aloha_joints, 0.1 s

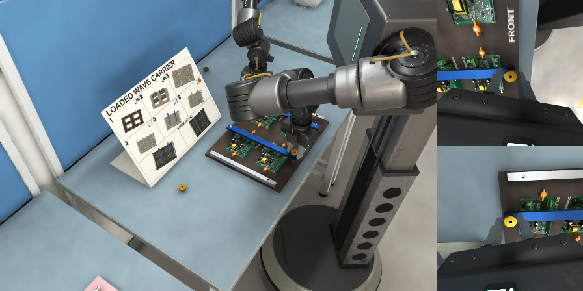R joints 68 44 -113 123 -65 -33 99, 326 -279 63, 0 0 -100, -91 41 0, 32. L joints 69 -14 -123 117 -74 -31 -98, 216 11 64, 0 0 -100, -63 78 0, 32. Torso joints 920. Base. Camera 476 909 1049, 0 -69 -73, -100 1 -1
[1.199, -0.238, -2.152, 2.045, -1.298, -0.543, -1.719, 0.29, 1.193, 0.763, -1.964, 2.143, -1.132, -0.574, 1.724, 0.29, 0.920, 0.000, 0.000, 0.000]

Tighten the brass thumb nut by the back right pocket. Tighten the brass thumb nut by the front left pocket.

[1.202, -0.240, -2.155, 2.047, -1.298, -0.543, -1.165, 0.29, 1.208, 0.757, -1.987, 2.143, -1.118, -0.569, 1.187, 0.29, 0.919, 0.000, 0.000, 0.000]
